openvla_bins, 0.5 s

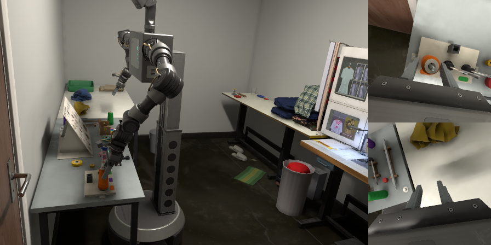R -597 -248 2396, -56 81 16, -20 -32 92, 38. L -366 233 1290, -45 88 16, -31 -32 89, 53. Base. Camera 750, 9 -95 -31

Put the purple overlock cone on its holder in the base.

103 140 99 129 130 128 88 150 96 121 128 126 128 124 128 128 128
